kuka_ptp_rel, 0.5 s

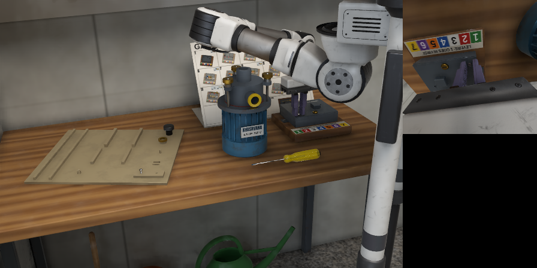R joints -1 104 102 124 85 72 -79, 450 -343 79, 0 -1 -100, 66 75 0, 15. Torso joints 666. Base. Camera 10 1050 663, 46 -79 -41, -88 -48 -5

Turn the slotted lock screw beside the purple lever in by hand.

PTP_REL {A1 0.44, A2 2.49, A3 1.55, A4 0.09, A5 -1.35, A6 -2.70, A7 -59.43}
